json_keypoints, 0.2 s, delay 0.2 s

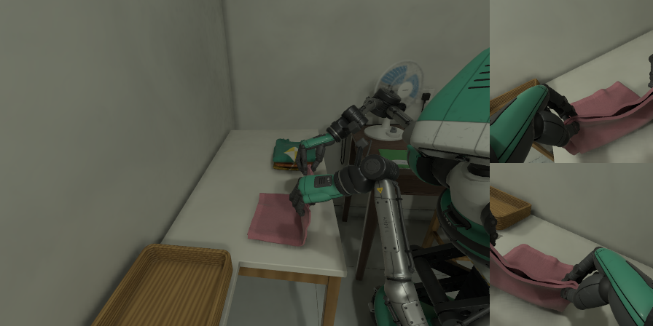R 544 -130 130, 21 28 -94, 98 -5 20, 1, tips 16 35 125, 24 49 125, 5 52 126, -12 46 122, -27 49 109. L 553 41 132, 19 -30 -93, -98 6 -21, 1, tips 15 -41 123, 20 -57 125, 4 -57 125, -13 -52 122, -28 -54 109. Base. Camera 588 574 553, 19 -86 -48, -98 -18 -9
{"right": {"points": [519.0, -163.8, 242.2, 533.8, -129.2, 127.8, 554.3, -130.3, 132.0], "thumb": [16.1, 34.8, 125.5], "index": [23.6, 49.4, 125.4], "middle": [5.1, 52.1, 125.9], "ring": [-12.3, 46.5, 122.0], "little": [-27.1, 48.6, 109.5]}, "left": {"points": [531.0, 77.3, 243.7, 542.9, 41.3, 129.3, 563.6, 40.1, 133.8], "thumb": [15.4, -40.9, 123.1], "index": [20.2, -56.7, 124.9], "middle": [3.7, -57.5, 125.2], "ring": [-12.6, -51.8, 121.9], "little": [-27.6, -53.8, 109.5]}, "base": [0.0, 0.0, 0.000]}

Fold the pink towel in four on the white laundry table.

{"right": {"points": [559.3, -165.2, 242.0, 559.4, -129.2, 127.1, 579.3, -130.3, 128.5], "thumb": [18.2, 65.8, 112.4], "index": [19.0, 34.0, 118.9], "middle": [5.0, 43.3, 121.4], "little": [-27.5, 49.5, 109.5]}, "left": {"points": [572.6, 76.2, 244.2, 569.6, 41.7, 128.9, 589.5, 40.3, 130.5], "thumb": [18.0, -61.2, 113.5], "index": [20.5, -44.4, 119.9], "middle": [4.2, -50.4, 122.2], "ring": [-12.6, -51.7, 121.9]}, "base": [0.2, 0.0, 0.000]}
